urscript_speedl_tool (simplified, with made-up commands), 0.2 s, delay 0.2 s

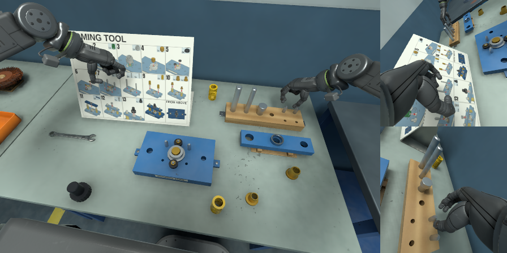R 354 463 451, 0 100 -1, -69 0 72, 27, tips 13 19 105, 20 59 106, 6 59 106, -8 34 56, -18 32 50. L -240 355 434, 0 100 0, -92 0 -39, 26, tips 13 -13 91, 13 -66 92, 6 -37 63, -9 -34 56, -18 -33 50. Base. Head 9 53. Camera 546, 0 80 60, 100 0 0

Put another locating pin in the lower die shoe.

right: speedl(in_tool([-0.003, -0.001, 0.000, -0.01, 0.00, 0.00]), a=5)
right: rq_move(169)
right: set_thumb([0.000, 0.000, 0.000])
right: set_index([0.000, 0.000, 0.000])
right: set_middle([0.000, 0.000, 0.000])
right: set_ring([0.000, 0.000, 0.000])
right: set_little([0.000, 0.000, 0.000])
left: speedl(in_tool([0.000, 0.000, 0.000, 0.00, 0.00, 0.00]), a=5)
left: rq_move(172)
left: set_thumb([0.000, 0.000, 0.000])
left: set_index([0.000, 0.000, 0.000])
left: set_middle([0.000, 0.000, 0.000])
left: set_ring([0.000, 0.000, 0.000])
left: set_little([0.000, 0.000, 0.000])
set_base([0.000, 0.000, 0.00])
set_head([0.00, 0.00])
